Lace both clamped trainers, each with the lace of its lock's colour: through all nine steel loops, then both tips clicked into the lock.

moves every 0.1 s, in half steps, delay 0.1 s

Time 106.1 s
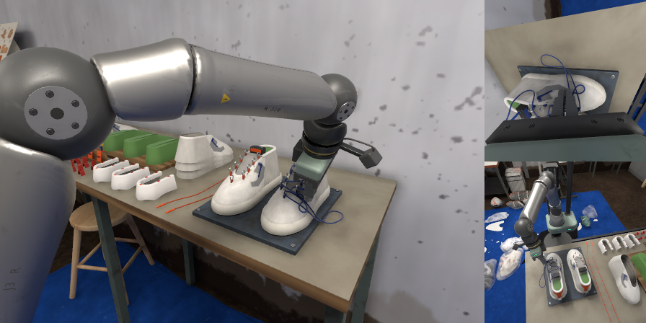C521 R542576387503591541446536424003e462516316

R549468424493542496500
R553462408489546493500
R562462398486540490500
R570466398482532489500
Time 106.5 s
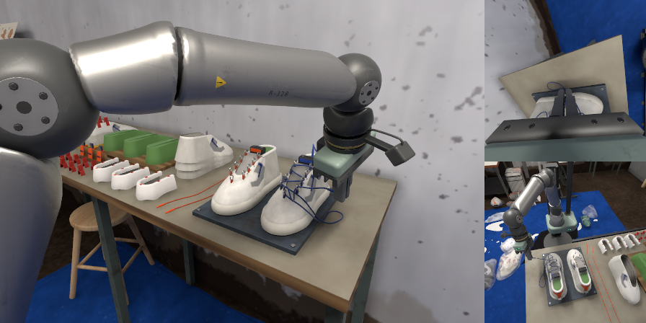C521 R553568370518593532426534442003e460514313

R562476416478528488500
R542488444479528493500
R510516484489534512500
R481546520501542531500e528522538
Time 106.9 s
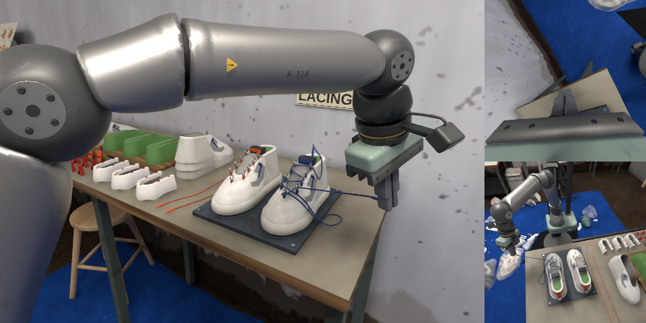C521 R564564354528595513416531456003e463515314

R456576547507546539500e523524541
R442598554509548539500
R440604543509560531500
R444598528505570520500
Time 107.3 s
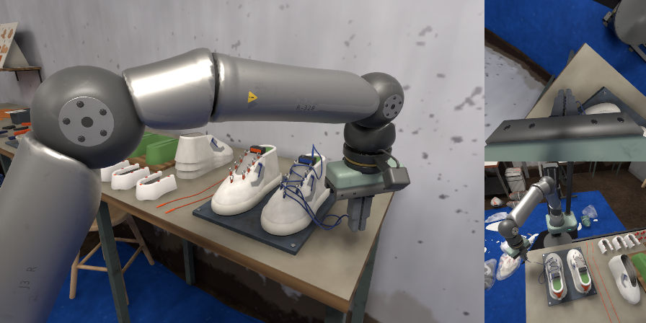C521 R554583363505599512401506491003e468520321

R454572503504560509500
R469544484501544502500
R483520477500524500500
R492508482500506500510
